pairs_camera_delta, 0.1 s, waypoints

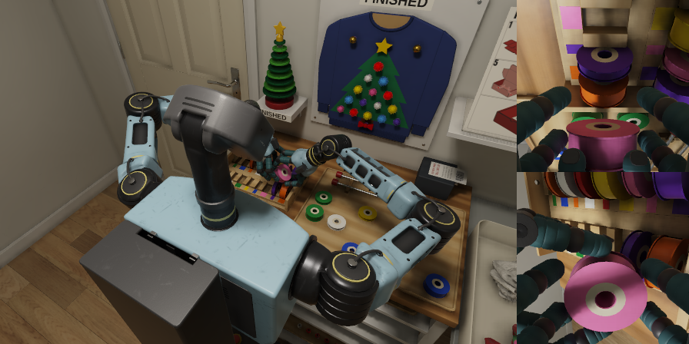R 83 0 1014, -59 32 74, 64 74 19, 53, tips 19 -35 130, 19 35 131, -19 35 131, -19 -34 131. L 61 -1 1028, 38 80 46, 48 -60 64, 46, tips 19 32 131, 19 -30 131, -19 -35 131, -19 36 131. Base. Camera 802, -4 -75 -66

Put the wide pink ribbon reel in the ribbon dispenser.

R: position x=+0 y=+1 z=+0 rotation rx=-0.5 ry=+0.1 rz=-0.6 grip=+9 thumb thumb_x=+0 thumb_y=-4 thumb_z=+1 index index_x=+0 index_y=+5 index_z=+0 middle middle_x=+0 middle_y=+4 middle_z=+0 ring ring_x=+0 ring_y=-4 ring_z=+0 | L: position x=+0 y=+0 z=+0 rotation rx=+0.3 ry=-0.3 rz=+0.3 grip=+2 thumb thumb_x=+0 thumb_y=+1 thumb_z=+0 index index_x=+0 index_y=-2 index_z=+0 middle middle_x=+0 middle_y=+6 middle_z=+0 ring ring_x=+0 ring_y=-7 ring_z=+0 | base forward=+1 left=+1 turn_left=+0.0
